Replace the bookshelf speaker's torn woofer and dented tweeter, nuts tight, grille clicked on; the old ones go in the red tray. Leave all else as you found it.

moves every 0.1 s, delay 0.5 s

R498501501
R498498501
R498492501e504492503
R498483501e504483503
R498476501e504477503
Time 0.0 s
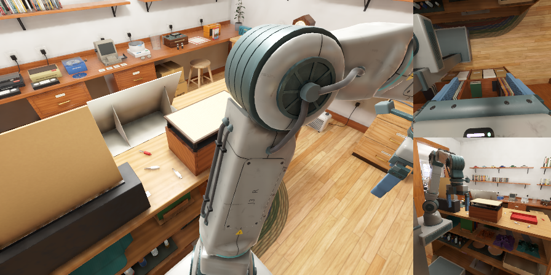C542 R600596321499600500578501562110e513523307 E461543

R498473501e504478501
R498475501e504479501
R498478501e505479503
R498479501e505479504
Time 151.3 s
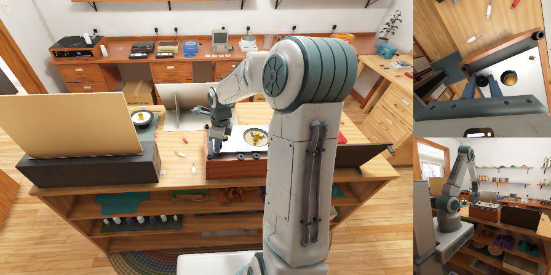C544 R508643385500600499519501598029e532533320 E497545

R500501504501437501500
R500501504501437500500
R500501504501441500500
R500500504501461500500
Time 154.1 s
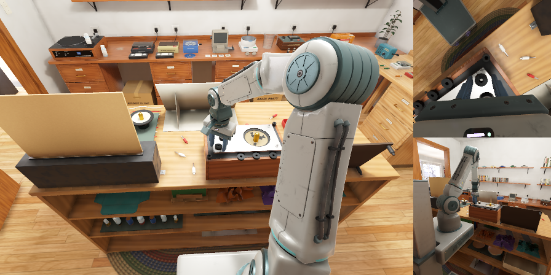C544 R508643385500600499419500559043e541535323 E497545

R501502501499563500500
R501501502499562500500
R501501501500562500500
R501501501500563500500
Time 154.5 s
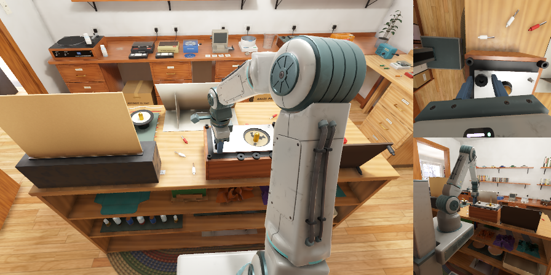C544 R508643385500600500493500600043e534533320 E497545

R501502501500563501500
R501501501500563501500
R501502501500563500500
R501501501500563500500
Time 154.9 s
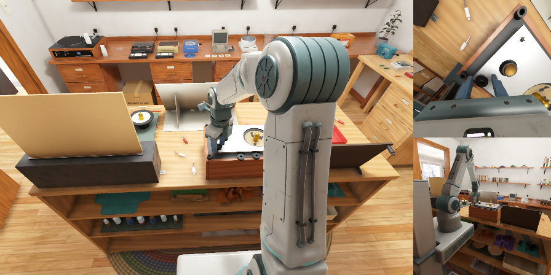C544 R508643385500600499572500570043e528533319 E497545

R501502501500563501500
R501501501500563501500
R501501501499563501500
R501501501499562500500
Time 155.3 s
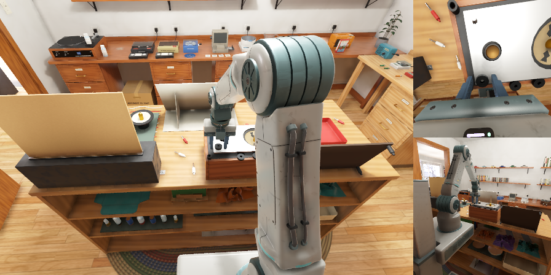C544 R508643385500600500600500490043e523532318 E497545

R502502501500562500500
R501502501500563500500
R501502501500563500500
R501502502500563500500
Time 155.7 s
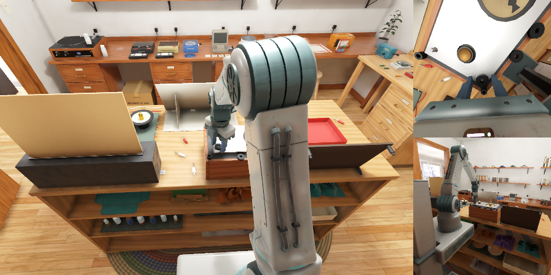C544 R508643384500600500557500418043e517532317 E497545

R501502501500563500500
R501501501500563500500
R501501501500563500500
R501501501500550500500
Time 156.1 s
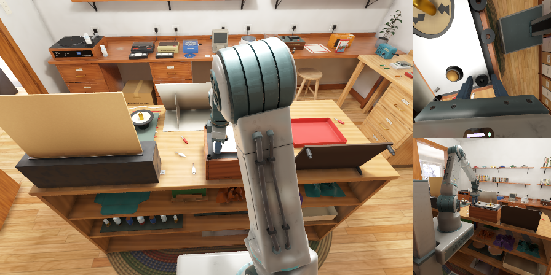C544 R508643384500600499474499403043e511533316 E497545

R501502501500527500500
hold
hold
hold
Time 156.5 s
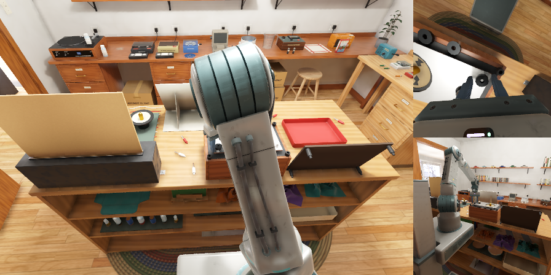C544 R508643384500600499409500457043e505535315 E497545

R501501501500499500460
R501501501500500500460
R501501502500500500471
hold
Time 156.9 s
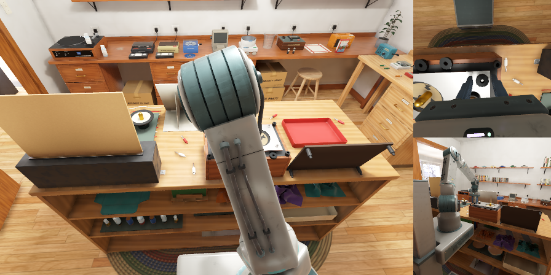C544 R508643384500600499400500491043e501536315 E497545

R501501501500496500500
R501501501500476500500
R501501501500453500500
R501501502500440500500
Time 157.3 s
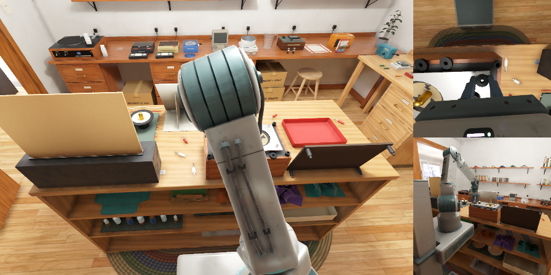C544 R508643384500600499400500491029e501536314 E497545

R501501502500438500500
R501501502500437500500
R501501502499437500500
R501501502499437500500
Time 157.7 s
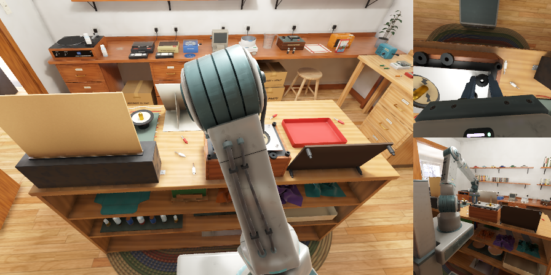C544 R508643384501600500404500471029e502535314 E497545

R501501502500437500500
R501501501500437500500
R501501501500437500500
R500501502500437500500
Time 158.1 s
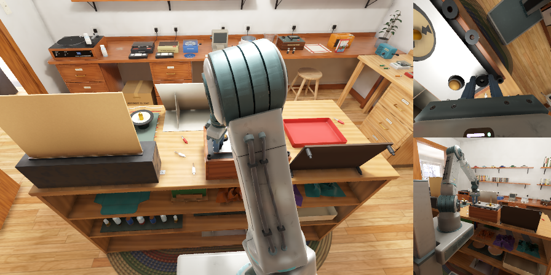C544 R508643384500600500460500408029e509534315 E497545

R500501502500437500500
R501501501500438500500
R501501501500438500500
R501501502500437499500
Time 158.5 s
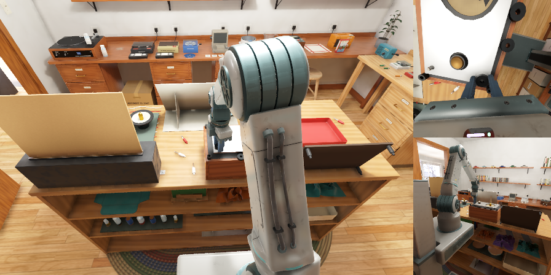C544 R508643384500600500544500410029e515533316 E497545

R501501502500437499500
R500501501500437499500
R501501501499437500500
R501501502499437500500
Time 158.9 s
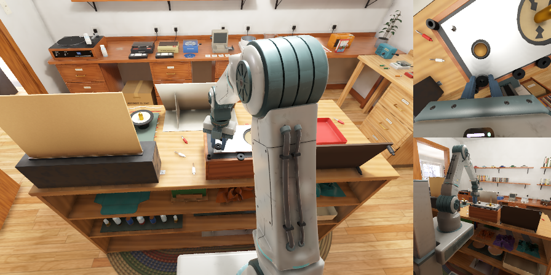C544 R508643384500600500597500475029e521532317 E497545

R501501502500437500500
R500501502501437500500
R501501502501437500500
R501501502500437500500
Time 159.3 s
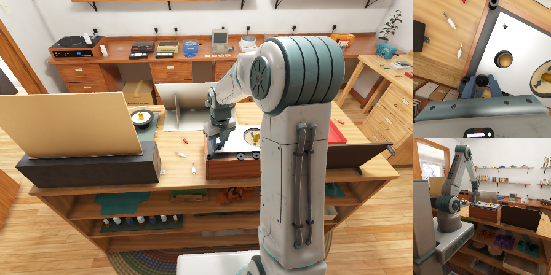C544 R508643385500600500581500558029e526532318 E497545

R501501502500437500500
R501501503500438500500
R501501503501438500500
R501502503501437500500
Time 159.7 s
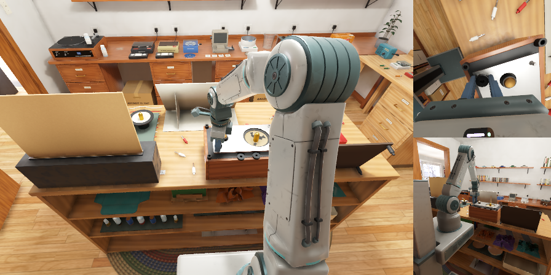C544 R508643385500600500508500600029e532533320 E497545

R500502503501437500500
R500502503500437500500
R500501504500441500500
R500500504501461501500
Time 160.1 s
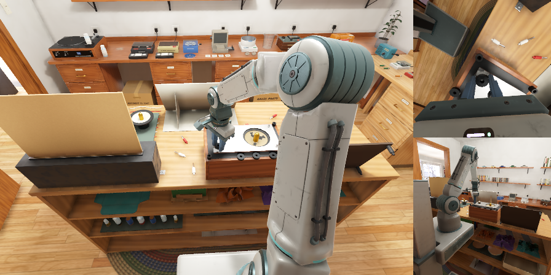C544 R508643385500600499429501571029e538534322 E497545

R500498504501484501500
hold
hold
hold
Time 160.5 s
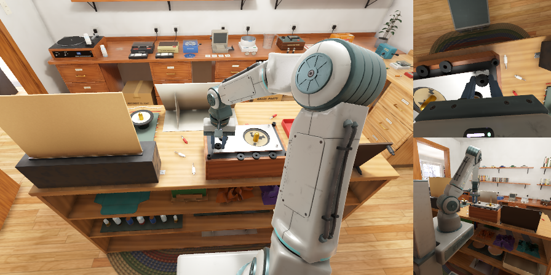C544 R508643385501600499400501492029e545536324 E497545

R500503503
R500505503
R500506503
R500505504500500500500
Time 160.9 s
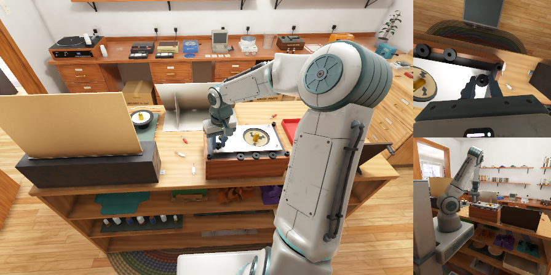C544 R508642385500600499405500468029e548537324 E497545

hold
hold
R500502504501501500513
hold
hold
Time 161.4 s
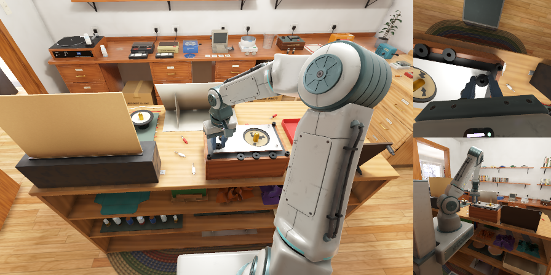C544 R508643385500600499405500468029e548537325 E497545

R500502500
R501502500500504501500
R502502501499524501500
R502501501499547500500
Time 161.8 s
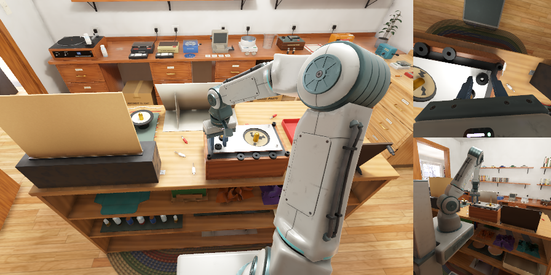C544 R508643385500600500405500468042e548538325 E497545

R500501502500560500500
R500501501500563500500
R501502501500563500500
R501501501500563500500
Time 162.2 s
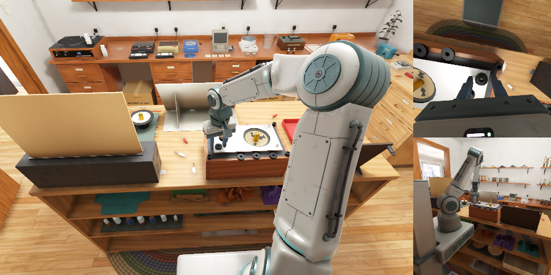C544 R508643385500600500404500472042e548537324 E497545

R500501501500563500500
R501501501499563501500
R501501501500563501500
R501501501500563500500
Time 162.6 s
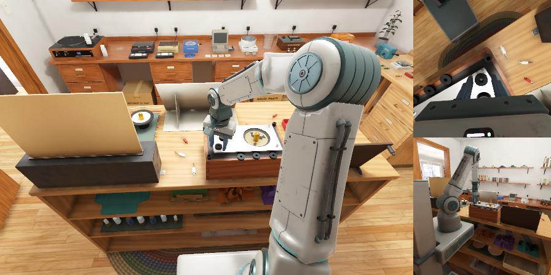C544 R508643385500600499413500550042e542535323 E497545

R501502501500563500500
R501502502499563501500
R501501502499563501500
R501501501500562500500
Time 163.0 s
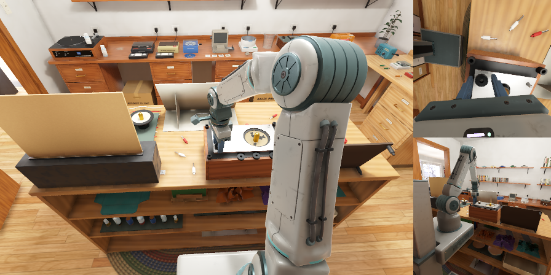C544 R508643385500600499482501598042e535533321 E497545

R501501500500562500500
R501502500500563500500
R501501501499563501500
R501502501500563501500
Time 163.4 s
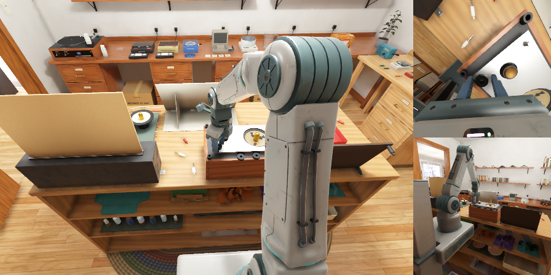C544 R508643385500600499564501577042e529533319 E497545

R501502501500563500500
R501502501500563500500
R501501502500563501500
R501501501500563501500
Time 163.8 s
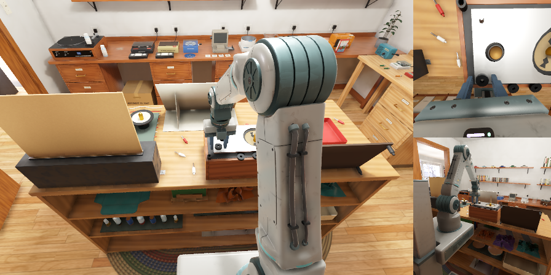C544 R508643384500600500600500501042e523532318 E497545

R502501501499563500500
R501501501499562500500
R501502502500562500500
R501502501501563500500
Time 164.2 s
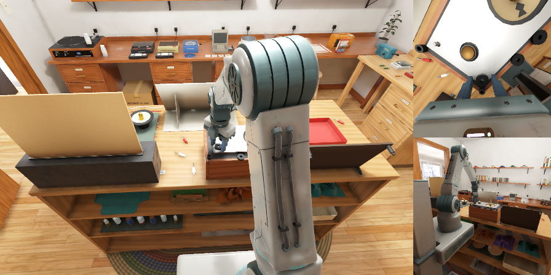C544 R508643384500600500565500424042e518532317 E497545

R502502500500563500500
R501501501500563501500
R501501502500563501500
R501501501500559500500
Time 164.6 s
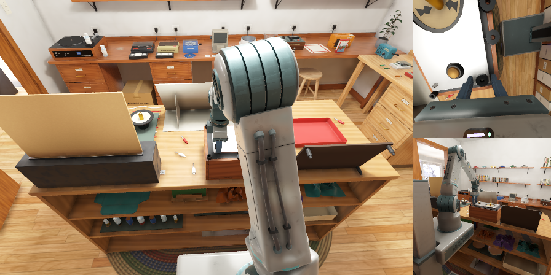C544 R508643384500600499485499401042e512533316 E497545

R501502501500539500500
hold
hold
hold
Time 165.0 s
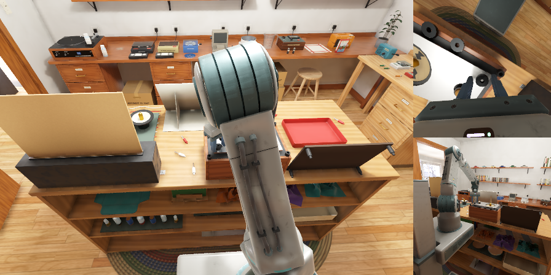C544 R508643384500600499415499448042e506534315 E497545

hold
R501501502500500500460
R501501502500500500460
R501501501500500500460
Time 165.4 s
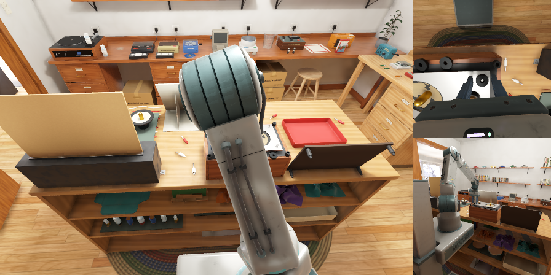C544 R508643384500600500400500491042e501535314 E497545

hold
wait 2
R501502502500500500471
hold
R501502502500487500500
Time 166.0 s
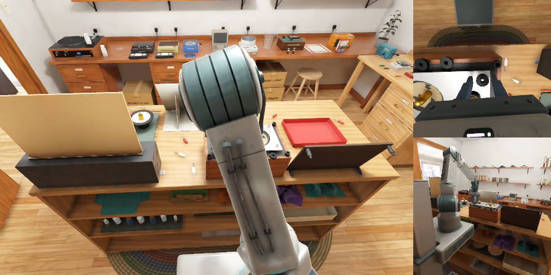C544 R508643384500600500400500490042e501535314 E497545

R501502502500464500500
R501502502500445500500
R501501502500437499500
R501501502500436499500
R501501502500435500500
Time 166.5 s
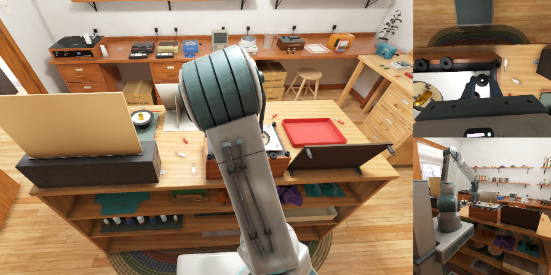C544 R508643384500600500400500490029e501535314 E497545

R501501502499436500500
R501501501500436500500
R500501502500436499500
R501501502500436500500
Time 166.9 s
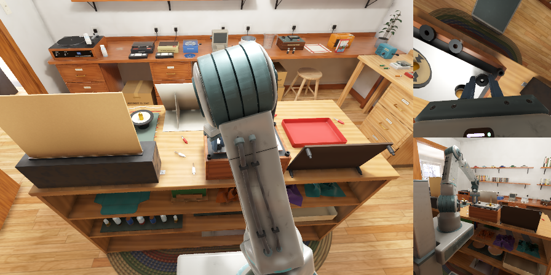C544 R508643384500600500424500435030e506534315 E497545

R501500502500435500500
R501500502500436500500
R500500502500436500500
R500501501500436500500
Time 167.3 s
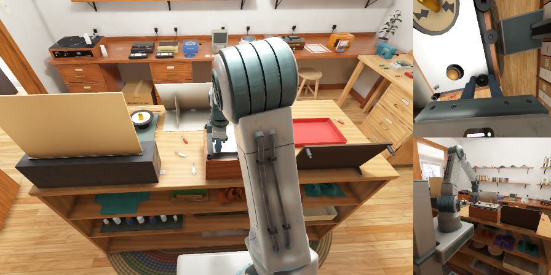C544 R508643384500600499501499400029e513533316 E497545

R501501502500436500500
R500501502500435500500
R501501502500436500500
R501501501500436500500
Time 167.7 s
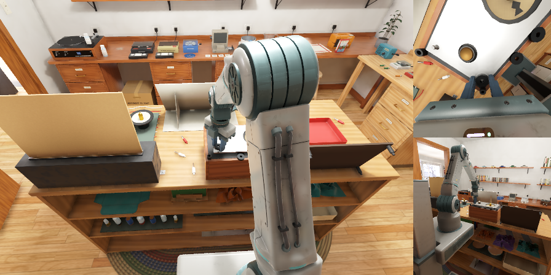C544 R508643384500600499577500436030e518532317 E497545

R501501501500436500500
R501501501500436500500
R501501502500436500500
R501501502500436499500
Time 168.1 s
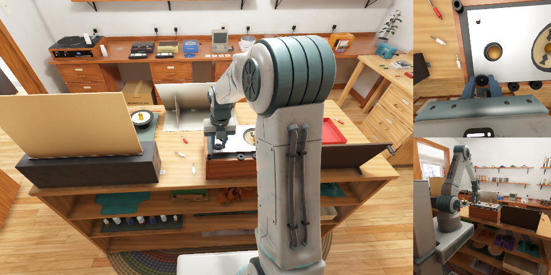C544 R508643385501600500598500518030e524532318 E497545

R501501502500435500500
R502501503501436500500
R502501503501435500500
R501501504502435500500
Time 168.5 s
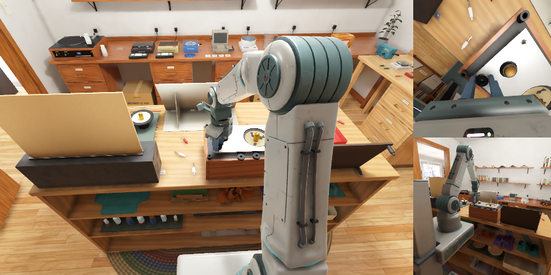C544 R508643385500600499550501587029e529533319 E497545

R500501503501435500500
R500501503500436500500
R499501502500436500500
R499502502500435500500
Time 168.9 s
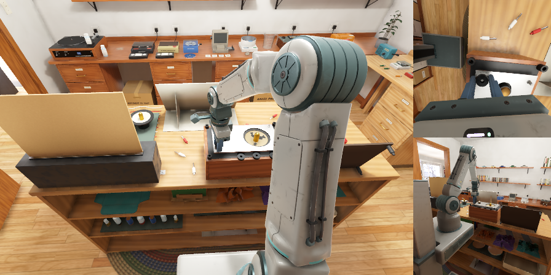C544 R508642384500600498467502594030e535534321 E497545

R500501501500449501500
R500500501500472501500
R500499501
hold
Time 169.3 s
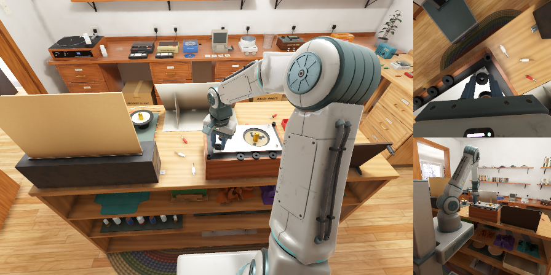C544 R508642385501600499407501536030e542535323 E497545

hold
R500501501
R501505501
hold
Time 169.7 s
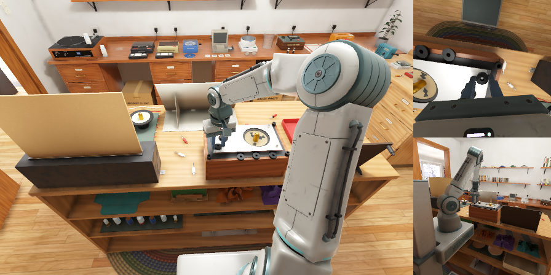C544 R508642385500600500405500470029e548537324 E497545

hold
R501504501500500500513
hold
hold
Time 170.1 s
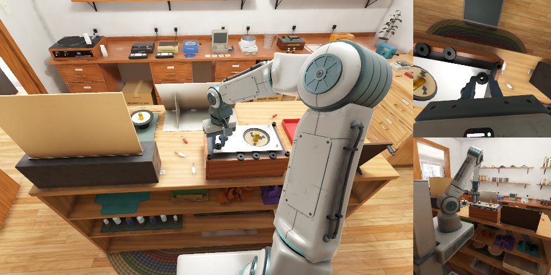C544 R508642385500600500405500468029e548537324 E497545

hold
R501501502499504500500
R501501502499524500500
R501502502500547501500
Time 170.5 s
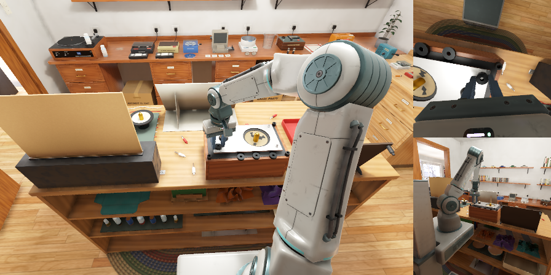C544 R508642385500600500405500468029e548537324 E497545

R500501501500560501500
R501501500500563500500
R501501501499563500500
R501501501500563500500
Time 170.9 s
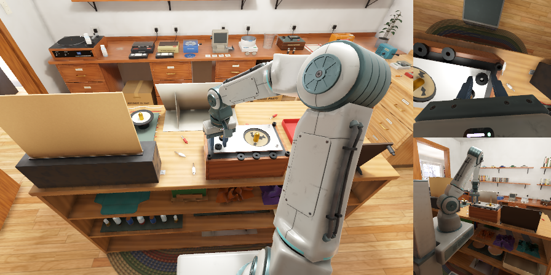C544 R508643385500600500405500470042e548537324 E497545

R501501501500563500500
R501501501500563500500
R501501502500563500500
R501501502500562501500
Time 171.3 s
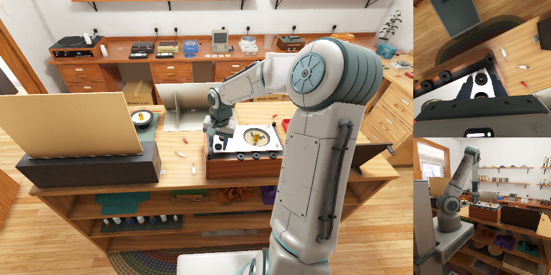C544 R508643385500600500409500540042e541535323 E497545

R501502501499562501500
R501502501499563501500
R501501501499563500500
R501501501500563500500
